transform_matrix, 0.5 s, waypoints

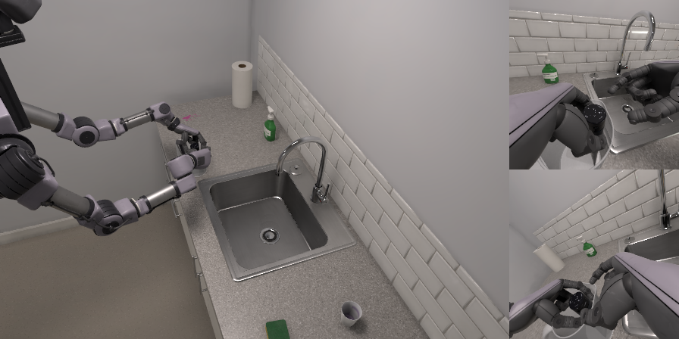R 652 2 181, 25 85 -46, 93 -35 -14, 29, tips 15 16 124, 23 77 126, 5 43 75, -11 40 66, -27 37 60. L 667 47 131, -17 -58 -80, -96 28 0, 33, tips 16 -23 124, 22 -68 125, 5 -72 125, -12 -43 56, -28 -40 51. Base. Camera 66 -1089 1221, 46 56 -68, 79 -61 3
right matrix: 0.280 0.927 0.250 0.652 0.393 -0.348 0.851 0.002 0.876 -0.141 -0.461 0.181; gripper: 0.029; thumb: 0.015 0.016 0.124; index: 0.023 0.077 0.126; middle: 0.005 0.043 0.075; ring: -0.011 0.040 0.066; little: -0.027 0.037 0.060
left matrix: -0.223 -0.961 -0.165 0.667 -0.767 0.277 -0.579 0.047 0.602 -0.002 -0.799 0.131; gripper: 0.033; thumb: 0.016 -0.023 0.124; index: 0.022 -0.068 0.125; middle: 0.005 -0.072 0.125; ring: -0.012 -0.043 0.056; little: -0.028 -0.040 0.051
base: 0.000 0.000 0.000

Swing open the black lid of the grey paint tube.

right matrix: 0.281 0.927 0.250 0.652 0.393 -0.348 0.851 0.002 0.876 -0.141 -0.462 0.181; gripper: 0.028; middle: 0.005 0.044 0.075
left matrix: -0.219 -0.960 -0.172 0.668 -0.766 0.279 -0.579 0.053 0.604 0.005 -0.797 0.140; gripper: 0.018; thumb: 0.015 -0.030 0.123; middle: 0.005 -0.066 0.124; little: -0.027 -0.039 0.051
